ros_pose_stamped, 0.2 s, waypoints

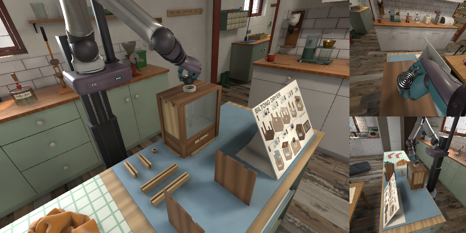R 442 294 359, -44 24 -87, 48 88 0, 33, tips 15 14 124, 15 78 126, 6 45 63, -10 43 57, -22 42 52. Base. Camera 969 -214 597, -68 53 -51, 65 76 -8
pose: {position: {x: 0.4417, y: 0.2942, z: 0.3591}, orientation: {x: -0.237, y: -0.936, z: -0.066, w: 0.250}}
gripper: {position: 0.0328}
thumb: {thumb_x: 0.0149, thumb_y: 0.0137, thumb_z: 0.1245}
index: {index_x: 0.0152, index_y: 0.0784, index_z: 0.1255}
middle: {middle_x: 0.0063, middle_y: 0.0446, middle_z: 0.0632}
ring: {ring_x: -0.0099, ring_y: 0.0427, ring_z: 0.0568}
little: {little_x: -0.0220, little_y: 0.0415, little_z: 0.0515}
base: {forward: 0.0000, left: 0.0000, turn_left: 0.000}

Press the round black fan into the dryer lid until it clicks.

pose: {position: {x: 0.4430, y: 0.2954, z: 0.3543}, orientation: {x: -0.240, y: -0.936, z: -0.064, w: 0.250}}
gripper: {position: 0.0177}
thumb: {thumb_x: 0.0157, thumb_y: 0.0250, thumb_z: 0.1235}
index: {index_x: 0.0160, index_y: 0.0682, index_z: 0.1244}
middle: {middle_x: 0.0063, middle_y: 0.0448, middle_z: 0.0638}
ring: {ring_x: -0.0106, ring_y: 0.0426, ring_z: 0.0573}
little: {little_x: -0.0214, little_y: 0.0418, little_z: 0.0515}
base: {forward: 0.0001, left: 0.0002, turn_left: 0.000}
